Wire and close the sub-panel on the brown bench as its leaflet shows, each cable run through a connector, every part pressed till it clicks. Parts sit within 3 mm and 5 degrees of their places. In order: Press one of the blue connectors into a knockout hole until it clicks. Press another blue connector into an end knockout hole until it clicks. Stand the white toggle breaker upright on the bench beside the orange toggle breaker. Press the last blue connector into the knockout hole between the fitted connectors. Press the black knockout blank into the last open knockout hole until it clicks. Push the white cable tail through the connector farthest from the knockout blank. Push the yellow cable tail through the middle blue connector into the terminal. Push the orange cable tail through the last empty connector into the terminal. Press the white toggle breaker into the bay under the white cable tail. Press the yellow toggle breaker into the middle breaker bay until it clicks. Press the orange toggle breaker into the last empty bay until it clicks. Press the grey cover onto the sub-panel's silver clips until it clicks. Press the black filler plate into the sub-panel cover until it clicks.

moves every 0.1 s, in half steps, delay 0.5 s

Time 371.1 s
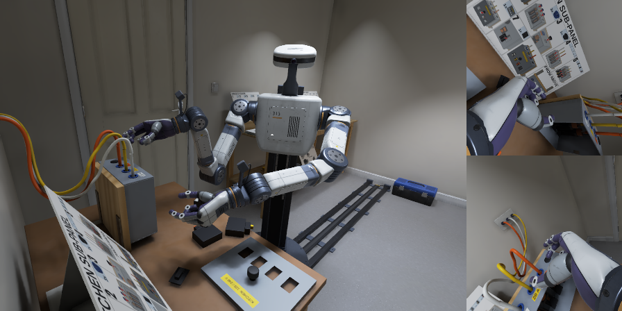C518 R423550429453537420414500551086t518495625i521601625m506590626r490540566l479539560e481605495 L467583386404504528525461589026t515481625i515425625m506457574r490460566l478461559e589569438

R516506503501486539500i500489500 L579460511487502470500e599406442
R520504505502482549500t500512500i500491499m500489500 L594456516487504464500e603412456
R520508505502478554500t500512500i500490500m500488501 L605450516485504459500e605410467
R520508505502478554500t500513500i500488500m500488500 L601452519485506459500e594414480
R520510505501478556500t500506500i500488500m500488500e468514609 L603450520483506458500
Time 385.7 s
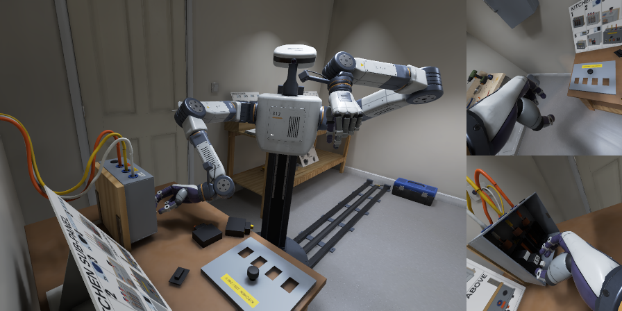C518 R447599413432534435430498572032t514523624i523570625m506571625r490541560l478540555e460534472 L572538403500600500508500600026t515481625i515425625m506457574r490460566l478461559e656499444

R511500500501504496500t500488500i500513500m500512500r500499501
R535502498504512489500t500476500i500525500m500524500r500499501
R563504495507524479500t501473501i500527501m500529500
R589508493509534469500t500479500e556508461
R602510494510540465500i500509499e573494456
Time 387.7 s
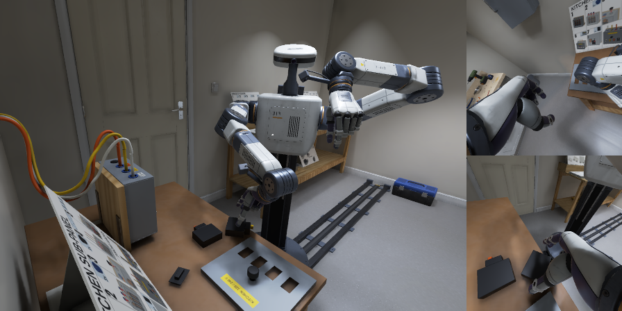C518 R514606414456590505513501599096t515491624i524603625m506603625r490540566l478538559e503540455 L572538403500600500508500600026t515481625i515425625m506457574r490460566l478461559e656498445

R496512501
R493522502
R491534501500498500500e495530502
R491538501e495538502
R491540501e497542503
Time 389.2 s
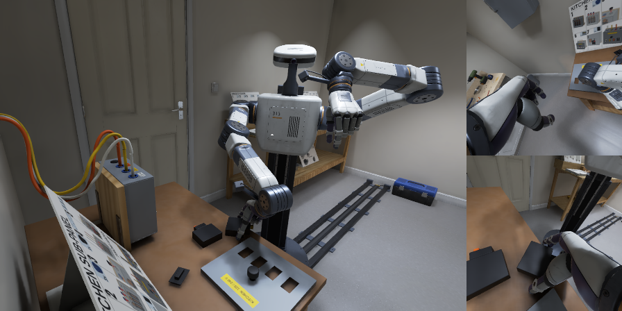C518 R512618414458591506514500599096t515491624i524603625m506603625r490540566l478538559e503551455 L572538403500600500508500600026t515481625i515425625m506457574r490460566l478461559e656499445

Rt500505500i500503499m500495500
Rt500506500i500508498m500495500
Rt500506500m500495500
Rt500506500m500495500
Rt500506500m500495500
Rt500501500m501500500
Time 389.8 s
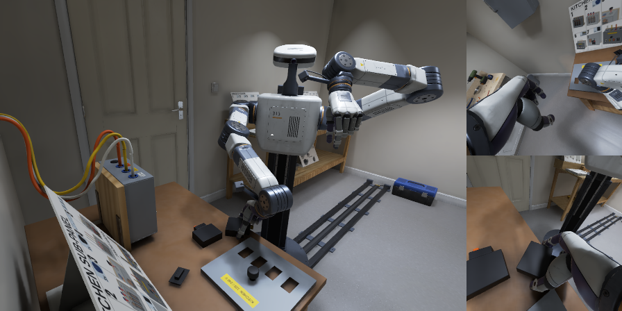C518 R512618414458591506514500599084t515498624i524596627m506597625r490540566l478538559e503551455 L572538403500600500508500600026t515481625i515425625m506457574r490460566l478461559e656499445

Rt500508501i500497501m500496500r500500499
Rt501516500i500493502m500492499r500500497l501501498
Rt501522499i499490503m499489499l501501497
Rt501519499m500488499r500500497
Rt500518499i500495501m500485499r500500497l501500497
Rr500500497
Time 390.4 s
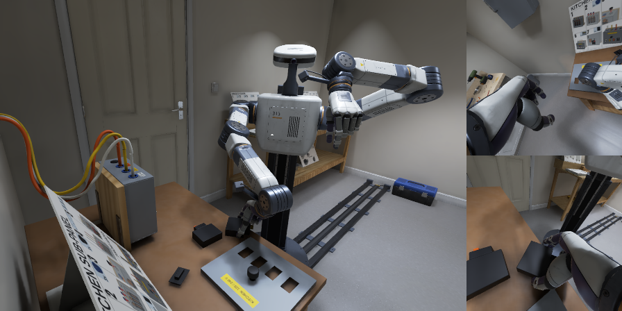C518 R512618414458591506514500599078t515504624i524603625m507592625r490540566l478538559e503551455 L572538403500600500508500600026t515481625i515425625m506457574r490460566l478461559e656499445

Rt500519498r500500497l500500498
Rr500500497l500500498
R498496499
R497478501498502495500m500487498r500501498l500501498
R493456502494506487500
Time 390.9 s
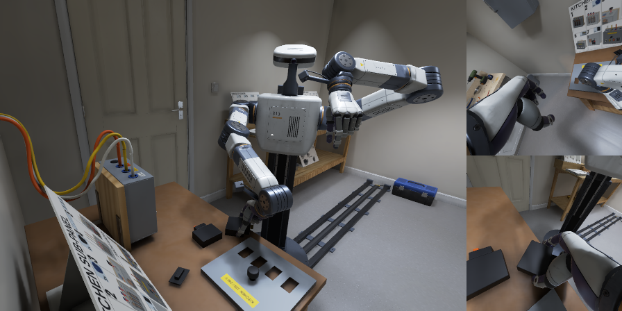C518 R512618414458591506514500599071t515507625i524596627m506592625r490540561l479539555e503551455 L572538403500600500508500600026t515481625i515425625m506457574r490460566l478461559e656499445

R485440505487510472500
R481434512480514461500r499501499l500501499
R473434516477516456500
R470440519476518453500e372458556
R460450524477518451500i499498500r500501499l500501499e371472571
R451462529477518451500e375492583
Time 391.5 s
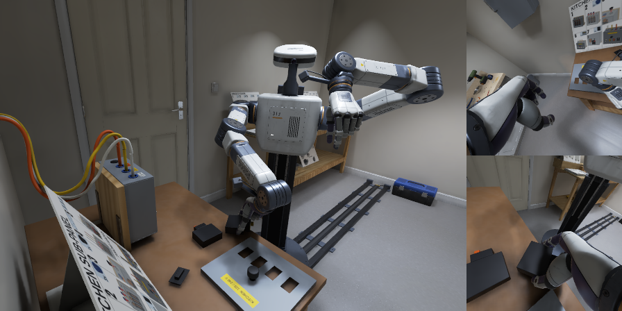C518 R512613414463593504516502599071t515507624i524595627m506591625r490541557l479540552e493545456 L572538402500600500508500600026t515481625i515425625m506457574r490460566l478461559e656499445

R440476538479516452500e381510596
R429484545478516454500
R423494549476516453500
R422504551476518453500
R428516547478518454500
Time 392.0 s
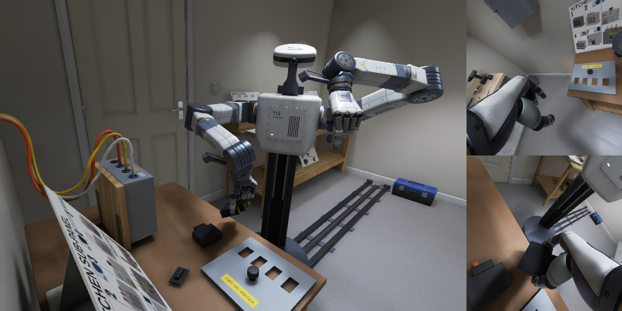C518 R506598418501599486533513594071t515506624i524595627m506591625r490542556l478542551e460536472 L572538403500600500508500600026t515481625i515425625m506457574r490460566l478461559e656498444

R439522540478516454500
R453530530478514454500
R465538521478516454500
R475544517478516454500
R480546514477516456500
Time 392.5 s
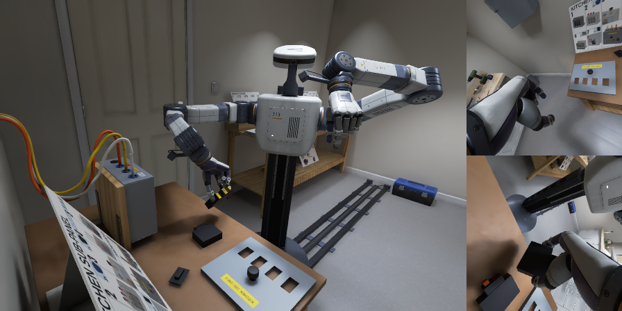C518 R489596429535586464552514584072t515506624i523595627m506591625r490542556l478542551e436543502 L572538403500600500508500600026t515481625i515425625m506457574r490460566l478461559e656499445

R485548512479514463500
R489544507484512473500
R497534503493506485500
R500518500498502495500
R502506501
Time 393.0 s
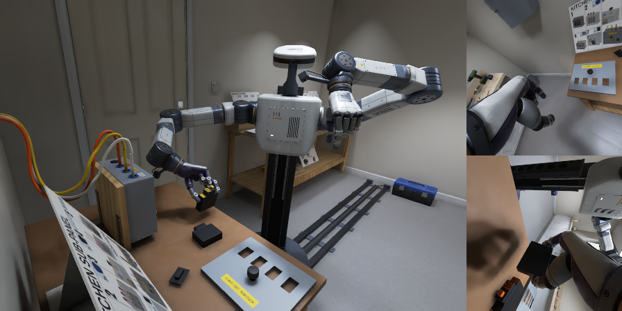C518 R480604435559558443567505574072t515506624i523595627m506591625r490542556l478542551e431554521 L572538403500600500508500600026t515481625i515425625m506457574r490460566l478461559e656499445

hold
hold
R500504500
hold
Rt501511500i501500500m500494500
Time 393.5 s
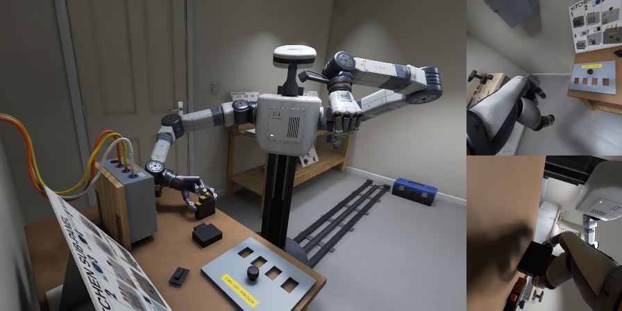C518 R478611435563542434572500569072t514506624i523595627m506591625r490542556l478542551e431558523 L572538403500600500508500600026t515481625i515425625m506457574r490460566l478461559e656499445

Rt501500500i501500500m501500500
Rt500498500i500502500m500502500
Rt500496500m500504500
Rt501488500i500505499m500509500r500499502l500499501
Ri500507498m500507500r500497503l501497503
Rt501494500i500507498r500499506l500499504
Ri500503499r500499504l500499503
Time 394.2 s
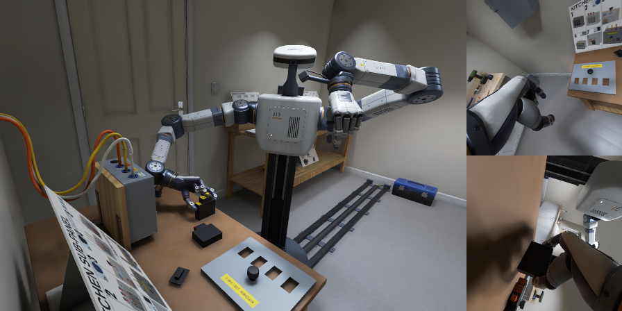C518 R478611436563542434572500569074t514504624i523595628m506592625r490542556l478542551e431559523 L572538403500600500508500600026t515481625i515425625m506457574r490460566l478461559e656499445

Ri501499500r500500503l501499506
Rt500501500m501500500r500500502
R500492500i500498500r500500502
R497480501r500500502
R494466504r500500502
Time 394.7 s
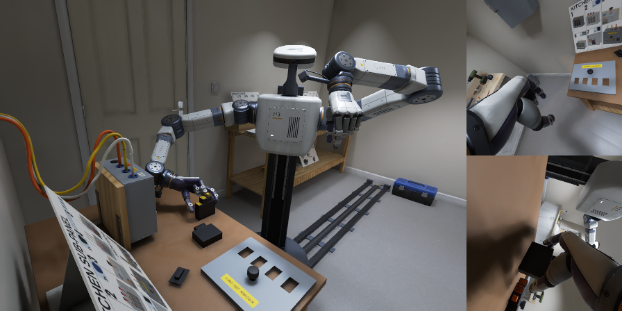C518 R478612436563542434572500569093t515493624i523602626m506600625r490540560l478540554e431559523 L572538403500600500508500600026t515481625i515425625m506457574r490460566l478461559e656499445

R493454508r500500502
R493452508
R496460505
R497476503
hold
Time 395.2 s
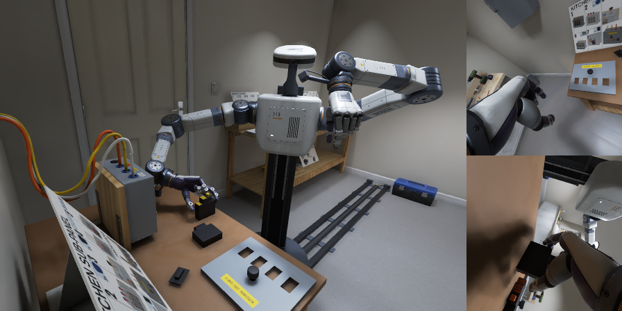C518 R478609436563542434572500569091t515494624i523599626m507600625r490540564l479539559e430557524 L572538403500600500508500600026t515481625i515425625m506457574r490460566l478461559e656499445

hold
R500500500
hold
R502498501500498500500t500506500i500495500m500494500
R510488508500490506500t500512500i500489500m500488500
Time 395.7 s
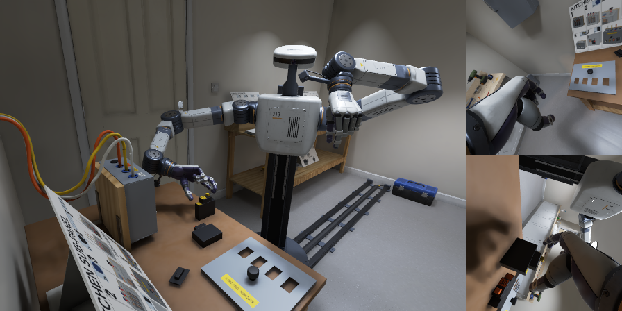C518 R477600437562542434572500569091t515494624i523599626m507600625r490540566l479539559e429554527 L572538403500600500508500600026t515481625i515425625m506457574r490460566l478461559e656499445

R522476516500478513500t500511500i500489500m500488500
R533462527500464519500t500510500i500490500m500488500
R542456532500456523500t500511500i500490500m500488500
R544454531501450528500t500510500i500490500m500495500
R541458527503450529500t500503500i500496500m500495500
R533464520503450529500t500502500i500497500m500497500
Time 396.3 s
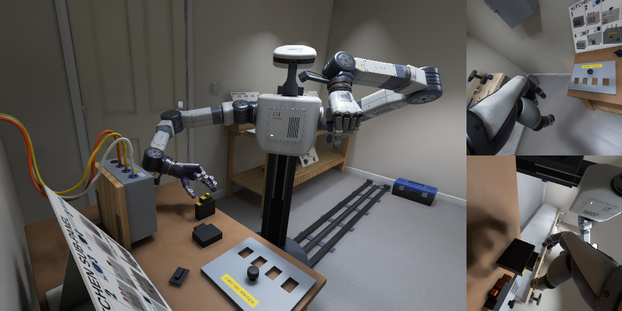C518 R479598439565545439567503574070t515504625i523589626m507589625r490540566l479539559e429553526 L572538403500600500508500600026t515481625i515425625m506457574r490460566l478461559e656499445

R528470516501450528500t500502499i500498499e517472434
R521480507501450528500t501514498i500492499m499494499r500501498l500501498e522478431
R513488498501450528500t500504499i500497499m500497499r500501500l500501500e527484429
R504500489501450528500t500498500i500501500m500501500r500500501l500500501e534482421
R497510480501450528500e536464422
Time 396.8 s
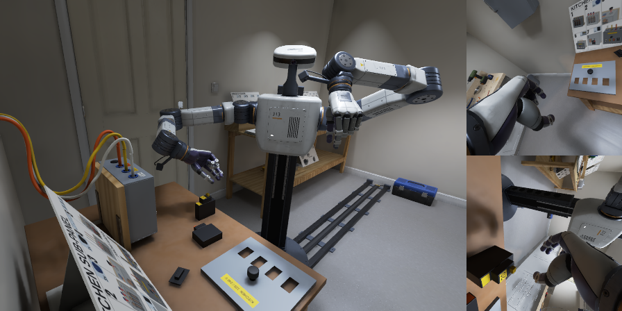C518 R489588447572561468530514594049t515514625i523578626m507578625r490540566l479539559e431548516 L572538403500600500508500600026t515481625i515425625m506457574r490460566l478461559e656499445

R487520470501450528500e542456424
R479528463500452530500e548458426 Le500496500
R472538452500450530500e556456425
R467550448500452530500e562462427
R464554445501454528500e568466429
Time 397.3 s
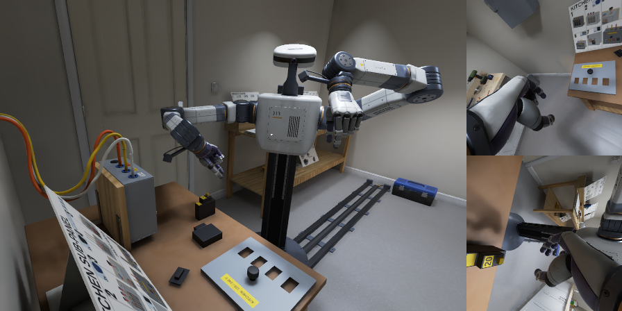C518 R491587448563578499483515597042t515518624i523575625m506576625r490540566l479539560e438542498 L572538403500600500508500600026t515481625i515425625m506457574r490460566l478461559e656499445

R467554450500460525500e564474438
R479542469498474516500e543484462
R491530488e521492482
R498516499499498502500
hold
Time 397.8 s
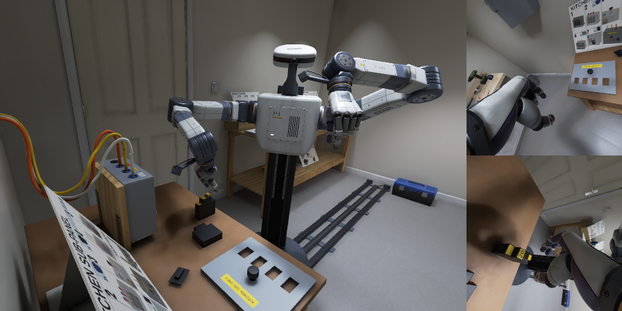C518 R483597437537590522442505581044t515517624i523576625m506577625r490540566l479539560e452532479 L572538403500600500508500600026t515481625i515425625m506457574r490460566l478461559e656498445

R500502500
hold
hold
Rt500505500i500496500m500495500
hold
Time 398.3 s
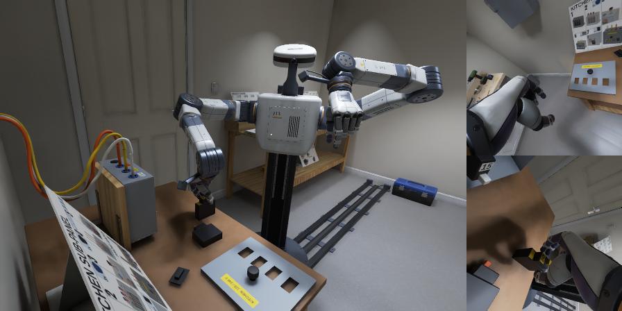C518 R480603433528593525432500574044t515517624i523576625m506577625r490540566l479539560e459530474 L572538403500600500508500600026t515481625i515425625m506457574r490460566l478461559e656498445

Ri500496500m500495500
Rt500503500i500496500m500495500
Ri500496500m500495500
Rt500503500i500496500m500495500
Rt500503500i500496500m500495500
Rt500503500i500496500m500495500
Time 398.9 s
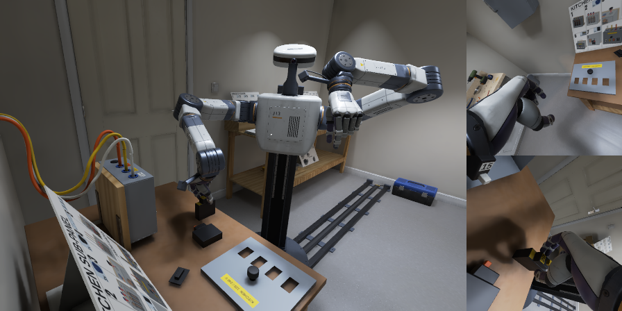C518 R480603433528593525432500574036t515521624i523572625m506572625r490540566l479539560e458530474 L572538403500600500508500600026t515481625i515425625m506457574r490460566l478461559e656498445

Rt500503500i500496500m500495500
Rt500503500i500496500m500495500
Rt500499500i500496500m500501500
Ri500496500m500501499
Rt500505500i500499500m500497499
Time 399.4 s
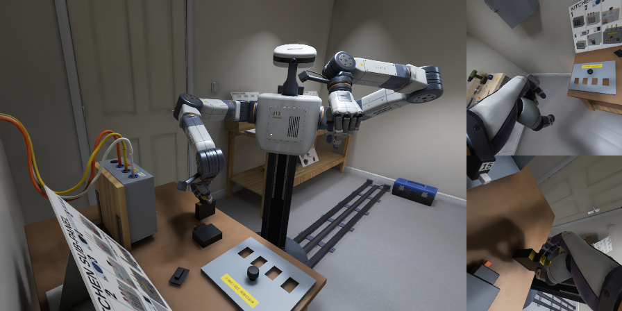C518 R480603433528593525432500574025t515525624i523566625m506565625r490540566l479539560e458530474 L572538403500600500508500600026t515481625i515425625m506457574r490460566l478461559e656498445

Rt501515497i499496499m500492498r500500498l500500498
Rt502524493i499492497m499488496r500500497l501500497
Rt502524492i499489496m499487495r500500497
Rt502524492i498488496m499486494r500500497l501501497
Rr500500497
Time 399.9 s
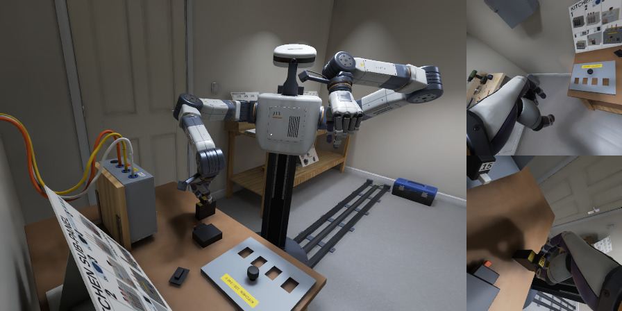C518 R480603433528593525432500574023t515524624i524562625m506563625r490540566l479539560e458530474 L572538403500600500508500600026t515481625i515425625m506457574r490460566l478461559e656498445

Ri498488496r500500497l500500498
Rr500500497l500500498
hold
R500496500r500501497l500501498
R494478500496500505500e500470506
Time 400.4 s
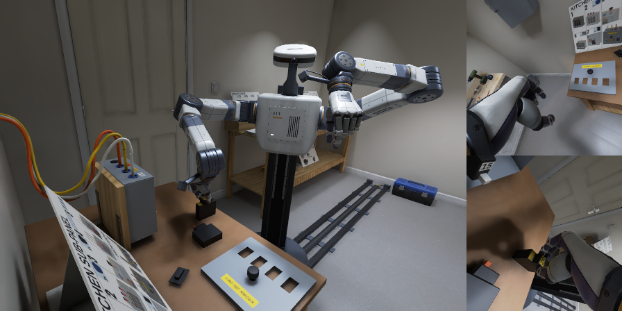C518 R480604433528593525432500574018t515528624i523562625m506561625r490540562l479540556e458530474 L572538403500600500508500600026t515481625i515425625m506457574r490460566l478461559e656498445

R487458502490500511500e495450513
R470456502477498522500r499501499l500501498e487438525
R456470504467498533500e478450532
R452482504463498540500
R456490505462498542500r500502499
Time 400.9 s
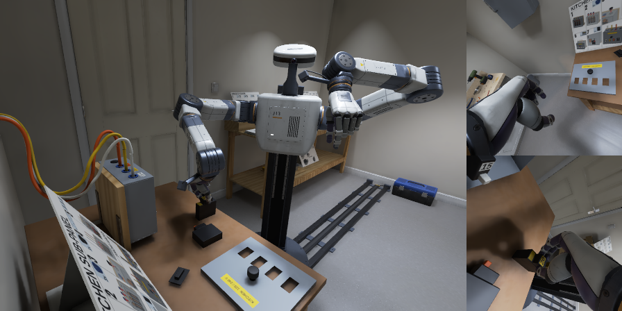C518 R479602433527593525432500574018t516528624i523562625m506561625r490541558l479541553e458528474 L572538403500600500508500600026t515481625i515425625m506457574r490460566l478461559e656498445

R466494505462498542500e479482529
R479496505460500541500
R490498505460500541500
R496500505460500541500
R496504505462500542500
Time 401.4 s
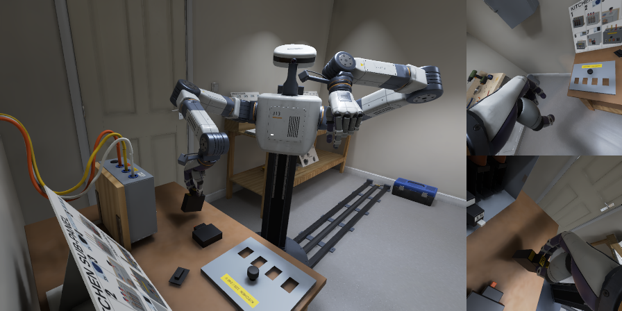C518 R468595433499600498431500572018t516528624i523562625m506561625r490542556l478542551e454516482 L572538403500600500508500600026t515481625i515425625m506457574r490460566l478461559e656498445

R490508503460500541500
R478512503460500541500
R470516502460500541500
R458520500460502541500
R449520495461502539500
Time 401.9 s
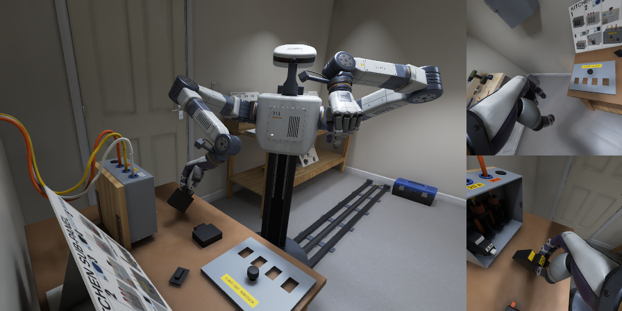C518 R464595433464587465430500572018t516528624i523562625m506561625r490543556l478542551e454514483 L572538403500600500508500600026t515481625i515425625m506457574r490460566l478461559e656498445

R440516483467500533500
R438510472475500527500
R451504470486500516500
R470498477
R487498489
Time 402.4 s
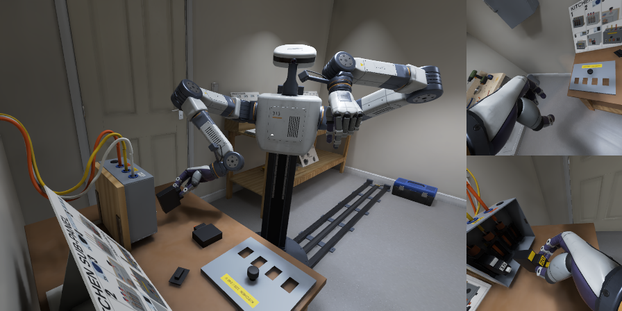C518 R454598432439552441431501572018t515528624i523562625m506561625r490543556l478542551e457520478 L572538403500600500508500600026t515481625i515425625m506457574r490460566l478461559e656498445

hold
hold
R500500500
hold
R495498496
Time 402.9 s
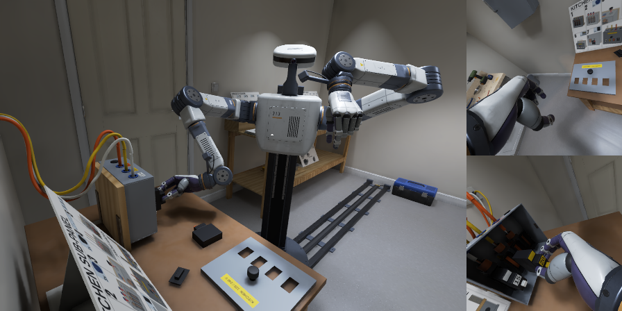C518 R443598426433536435430500572018t515528624i523561625m506561625r490543556l478542551e457524476 L572538403500600500508500600026t515481625i515425625m506457574r490460566l478461559e656498445

R487498489500498500500e488508509
R477496481e477516517
R468498476501496503500e477518517
R471500475e488512509
R478506479e492514506
R484510484e492520504
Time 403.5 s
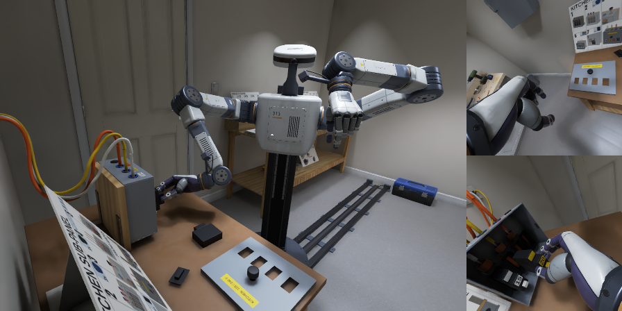C518 R443598425433537435430500572018t515528624i523562625m506561625r490543556l478542551e457524476 L572538403500600500508500600026t515481625i515425625m506457574r490460566l478461559e656498445

R484508486e492516506
R486506486e494510504
R489502490
R494498494
R499498497
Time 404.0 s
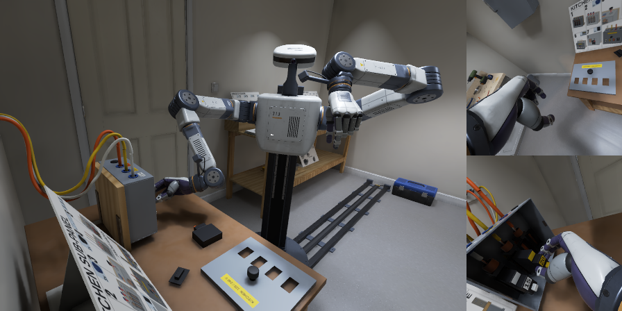C518 R436599419434537434429499570018t515528624i523561625m506561625r490543556l478542551e453529479 L572538403500600500508500600026t515481625i515425625m506457574r490460566l478461559e656498445

hold
R500500500
hold
hold
R497500497
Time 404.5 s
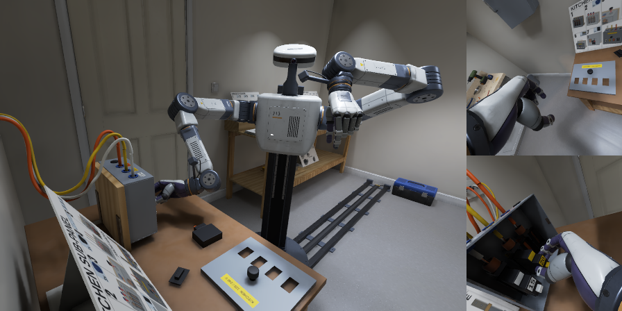C518 R433600417434537434429499570018t515528624i523561625m506561625r490543556l478542551e452530480 L572538403500600500508500600026t515481625i515425625m506457574r490460566l478461559e656498445

R494500494497500501500t501524492m499486493
R489500490
R488500487497500503500
R486500486
R484500484497500503500
hold
Rt504525492m500487495
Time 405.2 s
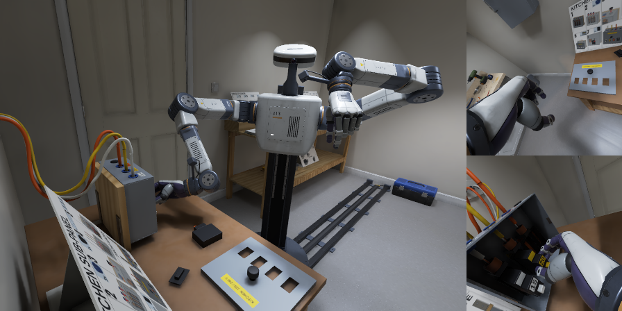C518 R432600416434536434429499570018t515528624i523561625m506561625r490543556l478542551e452531479 L572538403500600500508500600026t515481625i515425625m506457574r490460566l478461559e656498445

hold
hold
R498498493t502513497i500494498m500493498
R504498499t499500500i500499500m499500500
R504498499t500498500i500502500m499502500
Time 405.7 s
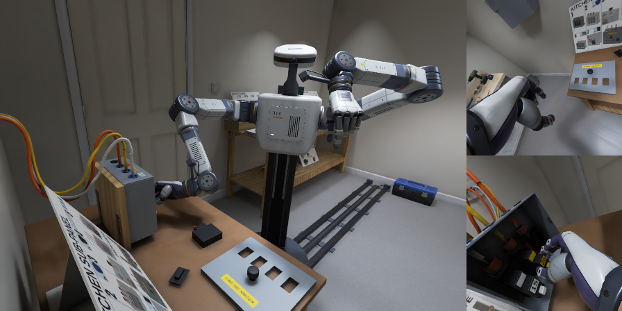C518 R431600416434535433429499570018t514528624i523561625m506561625r490543556l478542551e453532479 L572538403500600500508500600026t515481625i515425625m506457574r490460566l478461559e656498445

R506498502t499496500i499503500m500503499
R517498512t500494499i500507499m500507499r500499502l500499501
R529498525t501496500i500507499m500508499r500500504l500498505
R542492538t501499500i501505500m500505500r500499504l500499504
R544486543r500497504l501498504
R529488532r500497504l501499504
